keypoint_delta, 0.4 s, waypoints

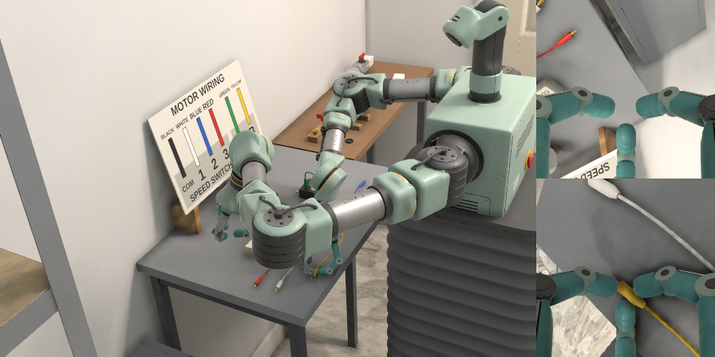R 16 1071 1295, -23 87 -44, 39 50 77, 17, tips 0 -17 133, 14 8 133, -15 8 133. L -173 904 1256, -33 94 9, -50 -10 -86, 22, tips 0 19 133, 16 -9 132, -17 -9 132. Base. Camera 1076, -5 52 85, 100 9 0

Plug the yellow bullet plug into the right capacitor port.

R500507500504504507496494492t500505499i496498499m504498499 L500500500498500496502500504t500500500i500500500m500500500 B500500500
